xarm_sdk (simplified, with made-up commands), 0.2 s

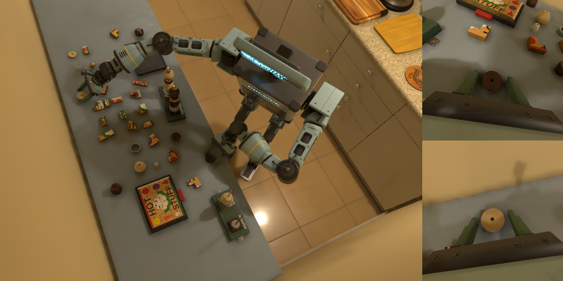R 591 -791 24, 66 -39 -64, -51 -86 0, 65. L 468 -57 18, 73 -21 -65, -28 -96 -1, 62. Base. Camera 1072 183 1514, -41 -17 -90, -57 81 10
right.set_servo_cartesian([591.0, -791.1, 24.4, 179.8, -50.2, -30.3])
right.set_gripper_position(506)
left.set_servo_cartesian([468.4, -57.2, 17.6, -179.4, -49.7, -16.5])
left.set_gripper_position(482)
base.move(0.0, 0.0, 0.0)

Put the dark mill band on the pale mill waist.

right.set_servo_cartesian([590.1, -791.5, 24.4, 179.7, -50.2, -30.2])
left.set_servo_cartesian([468.6, -56.6, 17.6, -179.4, -49.7, -16.5])
base.move(0.1, 0.0, 0.0)
